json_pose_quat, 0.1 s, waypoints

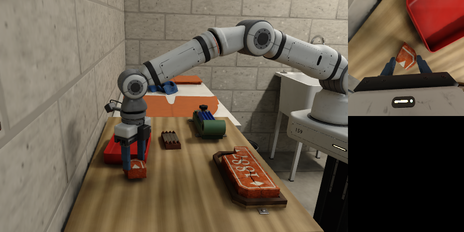R 788 -96 54, 0 0 -100, -82 -57 0, 58. Base. Camera 1018 586 436, -44 -84 -32, -89 45 3
{"arm": {"position": [0.788, -0.096, 0.054], "rotation": [0.001, 0.887, -0.463, -0.002], "gripper": 0.058}, "base": [0.000, 0.000, 0.000]}

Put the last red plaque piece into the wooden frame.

{"arm": {"position": [0.764, -0.093, 0.085], "rotation": [0.001, 0.907, -0.421, -0.002], "gripper": 0.047}, "base": [-0.001, 0.000, 0.000]}
